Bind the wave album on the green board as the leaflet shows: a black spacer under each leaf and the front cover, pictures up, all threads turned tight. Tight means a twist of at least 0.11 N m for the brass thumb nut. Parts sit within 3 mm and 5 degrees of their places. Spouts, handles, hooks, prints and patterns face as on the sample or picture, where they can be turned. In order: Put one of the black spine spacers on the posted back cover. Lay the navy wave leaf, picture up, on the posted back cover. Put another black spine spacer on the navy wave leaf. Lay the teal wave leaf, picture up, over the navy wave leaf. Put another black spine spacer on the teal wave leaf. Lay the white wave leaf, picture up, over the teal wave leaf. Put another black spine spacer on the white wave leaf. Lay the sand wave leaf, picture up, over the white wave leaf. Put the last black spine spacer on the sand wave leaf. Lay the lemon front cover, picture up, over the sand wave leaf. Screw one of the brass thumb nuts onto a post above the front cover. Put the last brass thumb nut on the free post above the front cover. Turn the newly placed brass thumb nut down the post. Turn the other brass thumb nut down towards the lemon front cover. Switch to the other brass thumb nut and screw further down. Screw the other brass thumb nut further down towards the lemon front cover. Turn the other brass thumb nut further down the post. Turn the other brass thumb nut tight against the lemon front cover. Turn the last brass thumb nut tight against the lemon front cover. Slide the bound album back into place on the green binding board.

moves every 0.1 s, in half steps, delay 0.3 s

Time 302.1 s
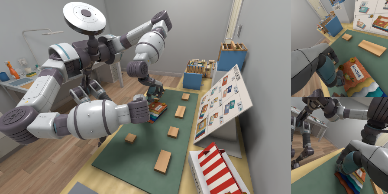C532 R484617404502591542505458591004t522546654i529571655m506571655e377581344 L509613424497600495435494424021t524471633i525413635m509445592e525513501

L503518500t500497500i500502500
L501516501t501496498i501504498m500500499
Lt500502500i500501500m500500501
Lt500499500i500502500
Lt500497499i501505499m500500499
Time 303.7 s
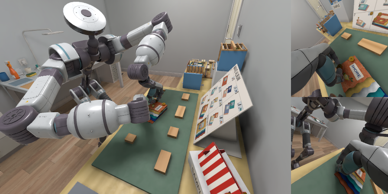C532 R484616404502591542505458591004t522546654i529571655m506571655e377581344 L509616424496600496435495425007t524462633i527425635m509445593e526515500

Lt502483493
L500502500t502482492i503517492m500500496
L500506500t502481492i503518491m500500496
L500508500t502480491i503519490m500500496
L499512499500504500500m500500496
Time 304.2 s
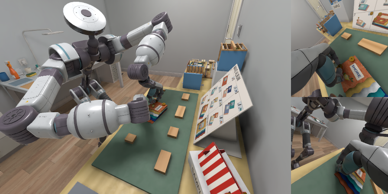C532 R484616404502591542505458591004t522546654i529571655m506571655e377581344 L509616425496600496435495425005t525461633i528427634m509446589e526515501

L500512500501522501500
L504512499501546501500t501479489i501520488m500500496e501492513
L506512497500574500500e506484531
L506512497500598500500m500499497e520496556
L504510496500610500500e540524585
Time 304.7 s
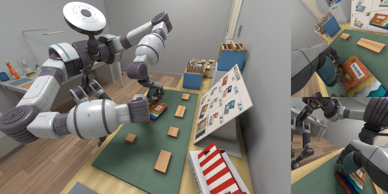C532 R484616405503591542505458591004t522546654i529571655m506571655e377581345 L509616425496600496428495431005t526461633i531427635m509446583e526515501

L503510497500614500500e543530599
L503510497499614501500e536520609
L500510497500610500500
L499508499500592500500e532544599
L499508499499570501500e526554576
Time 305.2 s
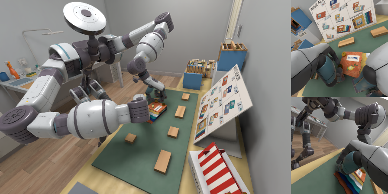C532 R484616405502591542505458591004t522546653i529571655m506571655e377581344 L511616424495600501401495510005t526461633i528426635m509445579e532515517

L500508500499538501500e517536548
Rt498499499m500500499 L497508500499516501500
L497508500
hold
L499508501501504501500
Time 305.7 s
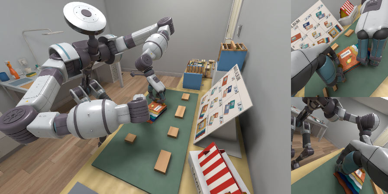C532 R484616405502591542505458591004t522546653i529571655m506570655e376581344 L511616424497600503424496565005t527461633i528426635m509445579e537522537

L500508500501522501500
Rt498500501 L499508499501544501500
L499510499501564501500e506510548
Rm499499501 L499510499501576501500e497488540
Rt498499500 L497510500501578501500e496482535
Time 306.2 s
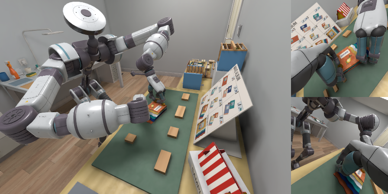C532 R484616404502591542505458591004t522546652i529571655m506570654e377580344 L511616424497600504430495572005t527460633i527427635m509445579e538523539

L496510501501574501500e497492523
Rt498499500 L496510501500566503500e500502514
L496510501500564503500e506522508
L494510500500562503500e517560514
Rm500500499 L496510499500564503500e524600510
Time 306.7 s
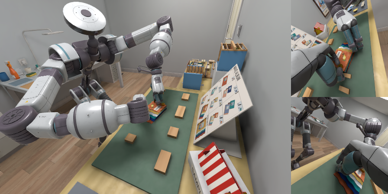C532 R484616404502591542505458591004t521546653i529571655m505570655e376581344 L511616423500600506485494599004t527460633i527426635m509445579e537521548

L497508500500564503500t498480490i504521487m500499499e523610508
Rm501500499 L496508501501564501500e517594494
L497508503500562500500e510564484
L496508501500558500500e506546475
L497508503501540501500e503524480
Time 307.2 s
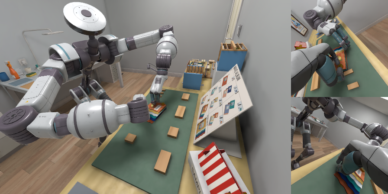C532 R484616405502591542505458591004t521546653i529571655m505570654e376581344 L510616422502600505537495593005t528460633i527426635m509444579e541535550

Le501512490
hold
Rt499498500
Rm499500500 L500508503500504500500
L500508503500512500500
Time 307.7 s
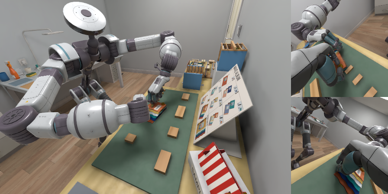C532 R484616404502591542505458591004t521546653i529571655m506570654e377581344 L510616422503600504565495576005t528460633i527426635m509444579e542545546

Rm499500501 L499508504500524500500
Rt500498501m500500501 L497510503500542500500t496481490i505522486
L497510503501554501500e500522458
L499510504503560500500
L499510504501562499500
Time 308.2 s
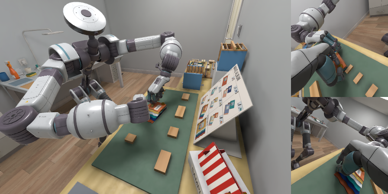C532 R484616404502591542505458591005t521546653i529571655m505570655e377581344 L510616422504600503572495569005t528460633i527426636m509444579e542546545

Rt500499500 L499510504500564500500
L499510504501562501500e494514446
Rm500499499 L500510506503552500500e494504455
L501508504501538499500e494498463
L501506504501522499500e497504480
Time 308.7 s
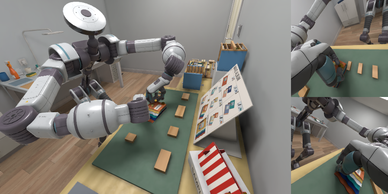C532 R484616404502591542505458591004t522546653i529571655m506571655e377581344 L509616422505600500597495525004t526460633i527427635m509444579e542552534

hold
Rm500498499
L503506503500502500500
hold
Lt499485492i503516490
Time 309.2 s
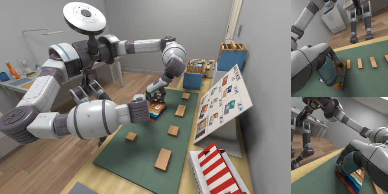C532 R484616404502591542505458591004t522546653i529571655m506571655e377581344 L509617422505600500600495503003t524459633i527428634m509444579e541552526

Rm501499499 Lt499494498i501507497
Rm501499500 L501502504t501502501i498498501
Rt500501500m500501501 L500492503t501510504i495488505m500501504
Rt500501500 L500488503t501509503i497489503m500501505
L500486500t501506501i498493501
L500486500t501506500i499494500m500500503
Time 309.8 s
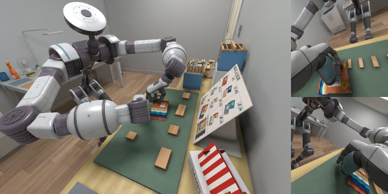C532 R484617404502591542505458591005t521545653i529571655m506569654e377581344 L509617422505600500600495502000t523454631i529434632m509444579e541553526

L500486500t501508501i499493500m500501505
L500488500t500509501i499491500m500501506
L500492500t500505500m500500506
Lm500500505
hold
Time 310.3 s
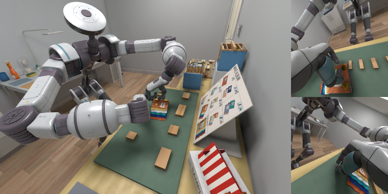C532 R484617404502591542505458591004t522546653i529571655m506570655e377581344 L509614423505600500600495502013t524466633i526420635m509445585e541551527

hold
L501500499500484500500e501492513
L501500499500462500500
L503500500500438500500e507486558
L503500500500422500500
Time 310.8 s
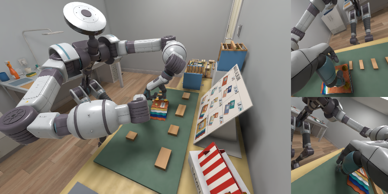C532 R484616404502591542505458591004t522546653i529571655m506570655e377581344 L509613422505600500600495502021t524471633i525413635m509446592e541551526

L504498499500412500500e505476575
L504498499497410500500e500464574
L504500501497414500500
L503500503497418500500e495450557
L503500500497430500500
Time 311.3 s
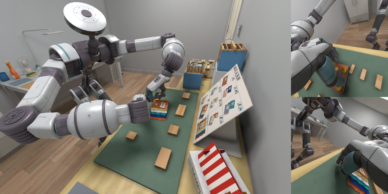C532 R484616404502591542505458591004t522546653i529571655m506570655e377581344 L510613422505600504585494553021t524471633i525413635m509446593e542547539

L501498499497444500500
L500498500497466500500
hold
hold
hold
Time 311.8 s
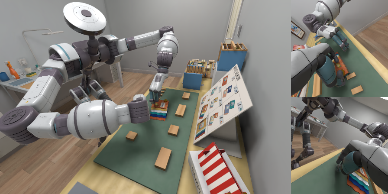C532 R484616404502591542505458591004t522546653i529571655m506570655e377581344 L510613422502600505535494594021t524471633i525413635m509446593e541536550

L504502507t500499500i500501500
L507500516
L509500520t500495499i500505499m500500498e497494517
L507500518t500499500i500501500m500500501e497494514
L506500511t500496499i500504499m500500499e499498510
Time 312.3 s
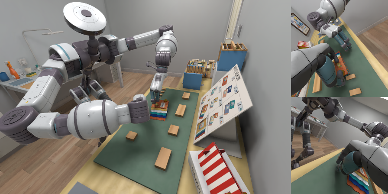C532 R484617404502591542505458591004t522546653i529571655m506570655e377581344 L511613423501600505529495596021t524471633i525413635m509446593e541535552

Lt500500501i500499501m500500501e500504503
hold
hold
L503506500t500499500i500502500
L503512503t500499499i500502499
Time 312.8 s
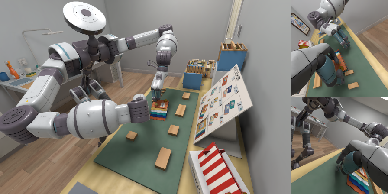C532 R484616404503591542505458591004t522546653i529571655m506570655e377580345 L512613426501600504529495596015t524467633i526417635m509446592e540535556

L503516503t500496498i500505498m500500498
L501514501t500499500i500501500m500500501
L500510500t500497499i500503499m500500499
Lt500501501i500498501m500500501
hold
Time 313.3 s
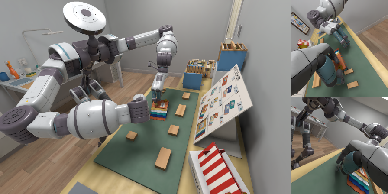C532 R484616404502591542505458591004t522546653i529571655m506570655e377580345 L512615427501600505529495596014t524466633i526418634m509446592e540536556

hold
Lt500497500i500504500
Lt500495500
Li500505500
Li501505500
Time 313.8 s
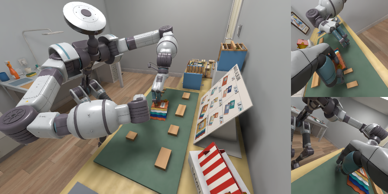C532 R484616404502591542505458591004t522546653i529571655m506570655e377580345 L512616427501600505529495596013t524466633i526418635m509446593e541537556

Li501505500
Lt500504500i501505500
Lt500499499i500503499
Lm500500498
Lt500496499i500503498m500500497
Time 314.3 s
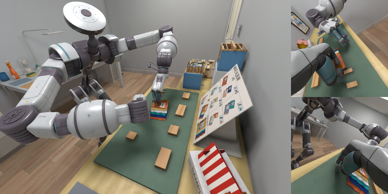C532 R484616404502591542505458591004t522546653i529571655m506570655e377580345 L512616427501600505529495596005t524461633i527425635m509446593e541537556

Lt500496499
L500500500500502500500i501505498m500500498
L497500497500506500500t501495499m500500498
L494500494500512500500i501506497
L491500489500518500500t500494498i501507497m500500498
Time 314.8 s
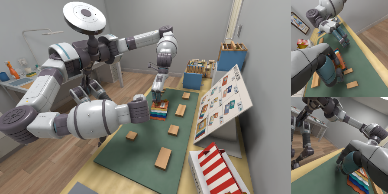C532 R484616404502591542505458591004t522546653i529571655m506570655e377580345 L512616427501600505529495596005t524461633i527426635m509446590e541537556

L490502487500520500500t500493497m500500497
L490502487500522500500t500492497i502508497m500500496
L490502487500522500500m500500496e501506473
L489502486500522500500t500491496i502508496e501508470
L490502487500520500500i501509496m500499498e501510473
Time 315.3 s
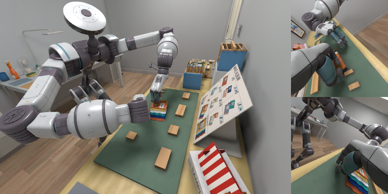C532 R484616404502591542505458591004t522546653i529571655m506570655e377580345 L511616425502600505540495592004t525461633i527427635m509446587e541539553

L491502492501516501500t499490495i501509495
L496502496500510500500t499489495i501510495
hold
L500502500500502500500t499488495
Li502511494
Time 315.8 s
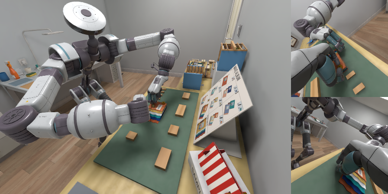C532 R484617404502591542505458591004t522546653i529571655m506570655e377581345 L509616422503600504555495583005t526461633i527427636m509445582e542541547

Lt499487494i502512493m500500501
hold
Lt500486494i503513493
hold
L500504500t500485493i503514492
L500508500
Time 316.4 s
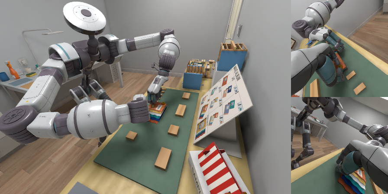C532 R484616404502591542505458591004t522546653i529571655m506570655e377580345 L509616422503600504557495582005t525461633i527427636m509445583e542542547

hold
L500510500500504500500t500484492i503516491m500500499
L499510499500512500500
L497510500500522500500t499483492m500500498
L497508500500532500500t499482491i500517490
L499510501501538501500e501520473
